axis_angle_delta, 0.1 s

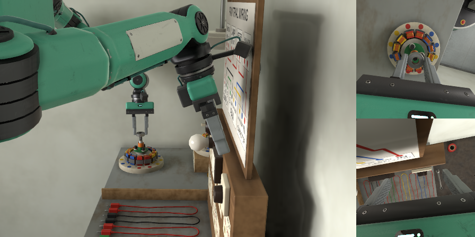R 573 -246 410, 35 0 -94, 0 -100 0, 110. L 336 537 142, 3 -24 -97, -99 -11 0, 34. Base. Camera 502 -928 653, -1 96 -30, 100 1 1

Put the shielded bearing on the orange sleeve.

right position: 0.0 0.0 0.0
left position: 0.0 0.0 -0.4; rotation: 0.87 -0.49 -0.02 0.2; gripper: 2.3
base: 0.0 0.0 0.0
